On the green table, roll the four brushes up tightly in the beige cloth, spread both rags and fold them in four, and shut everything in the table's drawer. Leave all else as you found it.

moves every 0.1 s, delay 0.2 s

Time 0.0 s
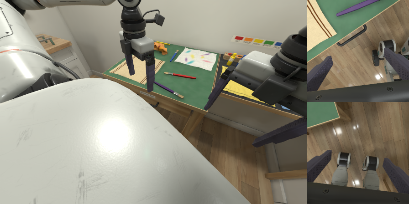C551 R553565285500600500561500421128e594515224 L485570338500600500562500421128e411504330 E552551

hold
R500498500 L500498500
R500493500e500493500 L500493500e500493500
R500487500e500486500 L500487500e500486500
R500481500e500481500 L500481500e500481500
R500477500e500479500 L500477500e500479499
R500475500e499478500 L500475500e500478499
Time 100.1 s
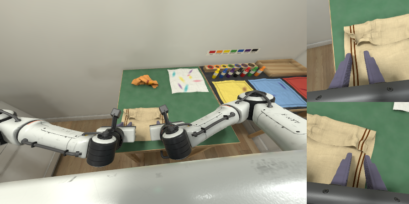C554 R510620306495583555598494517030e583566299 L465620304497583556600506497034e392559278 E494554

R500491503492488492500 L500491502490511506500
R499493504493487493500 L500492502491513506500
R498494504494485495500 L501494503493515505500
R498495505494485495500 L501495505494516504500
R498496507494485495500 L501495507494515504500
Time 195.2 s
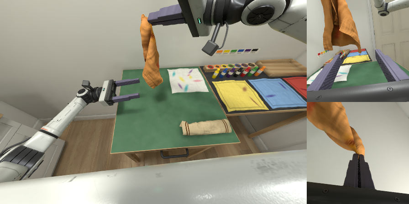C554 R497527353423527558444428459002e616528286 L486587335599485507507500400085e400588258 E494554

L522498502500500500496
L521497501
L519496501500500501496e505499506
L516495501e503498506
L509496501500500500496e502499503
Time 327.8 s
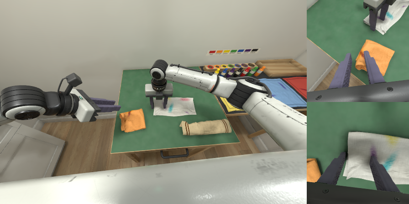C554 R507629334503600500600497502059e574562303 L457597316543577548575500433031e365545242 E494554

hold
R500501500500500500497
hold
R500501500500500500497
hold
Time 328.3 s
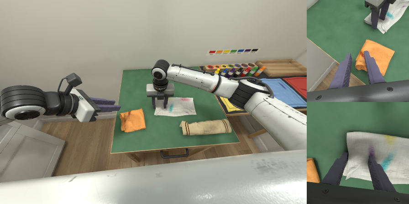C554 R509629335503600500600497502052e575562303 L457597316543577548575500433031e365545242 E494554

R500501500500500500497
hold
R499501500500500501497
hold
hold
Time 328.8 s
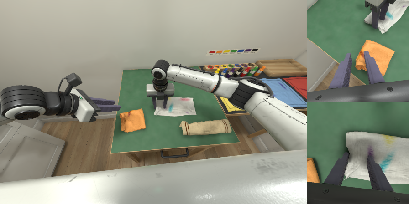C554 R509629335503600500600497502043e575562303 L457597316543577548575500433031e365545242 E494554

R501501500500500500497
R503501500
R504501500500500500497
R503501500
R502501500500500500497
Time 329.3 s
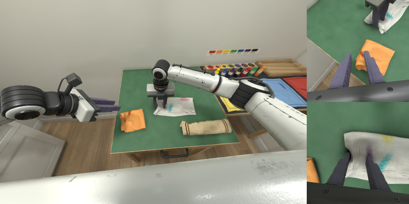C554 R509629334503600501600497502040e576562303 L457597316543577548575500433031e365545242 E494554

hold
R500501500500500501497
hold
R500502500500500500500
R500502500500500500497
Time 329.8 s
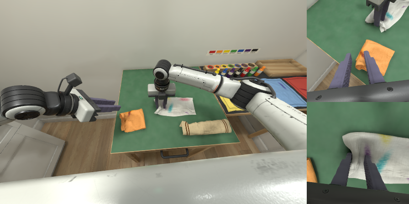C554 R510629335503600501600497502031e577562303 L457597316543577548575500433031e365545242 E494554

R502501500 L500500500
R503501500500500500497
R503502500
R502502500500500500497
hold
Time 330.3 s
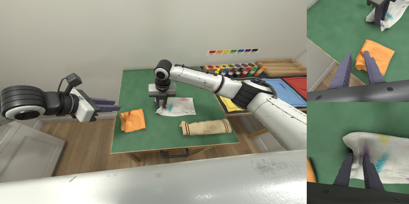C554 R511629335503600501600497502025e577562303 L457597316543577548575500433031e365545242 E494554

R501502500500500500497
hold
hold
R502502500500500500497
R504502500
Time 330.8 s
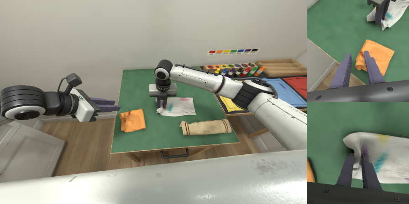C554 R512629335503600501600497502019e578562303 L457597316543577548575500433031e365545242 E494554

R503502500500500501497
hold
R500502500500500500497
hold
R500502500500500500497
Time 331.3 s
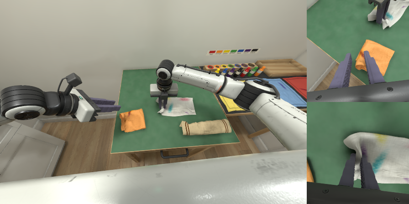C554 R513629335502600501600498502011e579562302 L457597316543577548575500433031e365545242 E494554

R500500500
R500498500
R500495500500500501500
R500492500
R501491500500500501500
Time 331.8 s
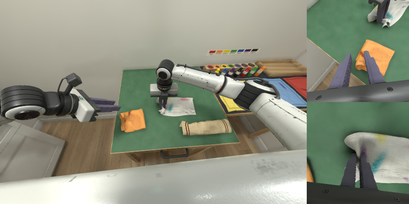C554 R513628334503600501600497502009e579562302 L457597316543577548575500433031e365545242 E494554

R501491500499500502500
R503490500499500503500
R504489500500500506500e516495497
R505488500500500508500
R508486500500500508500
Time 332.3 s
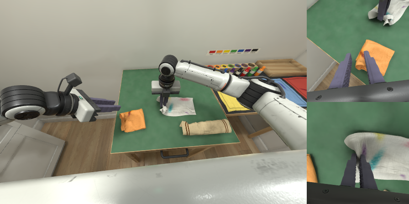C554 R514624334499600500600501502009e582561302 L457597316543577548575500433031e365545242 E494554

R509485500500500509500
R510485500500500509500
R508488500499500507500
R504494500
R500499500500500500497
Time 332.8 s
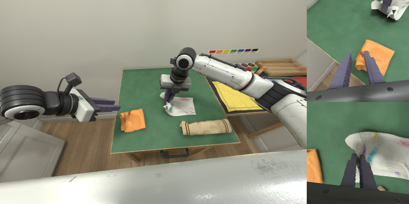C554 R518615335482598501598518502008e596558297 L457596316543577548575500433031e365545242 E494554

R500501501500500499507
R500500500500500500500
R500500500
hold
hold
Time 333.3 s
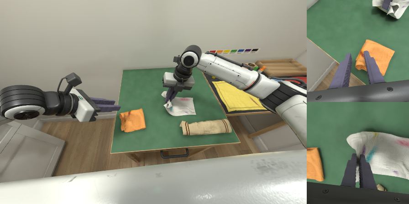C554 R519614334480598500598520502004e596558296 L457596316543577548575500433031e365545242 E494554

hold
hold
R500500500500500500497
hold
hold
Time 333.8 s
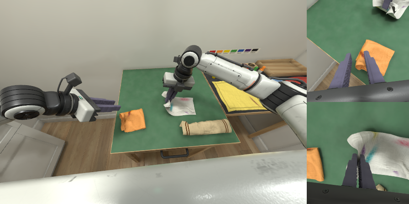C554 R519614335480598500598520502005e596558296 L457596316543577548575500433031e365545242 E494554

hold
hold
hold
hold
hold
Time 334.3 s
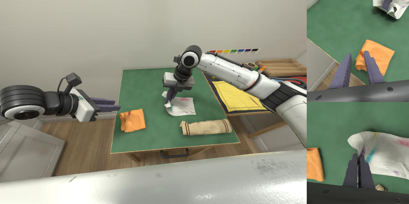C554 R519614335480598500598520502004e596558296 L457596316543577548575500433031e365545242 E494554

R505498500500500504500
R509496501500500509500
R511496501500500511500
R510496500499500511500
R510497500499500511500
R510498501500500510500
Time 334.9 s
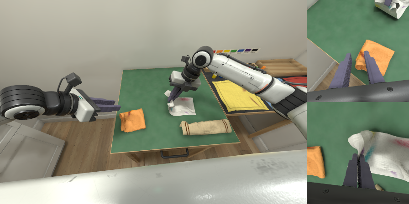C554 R523612335466594500594534501004e605559290 L457596316543577548575500433031e365545242 E494554

R511498501500500510500
R511498501499500511500
R511499501499500511500
R511500500500500510500
R510501500500499511500
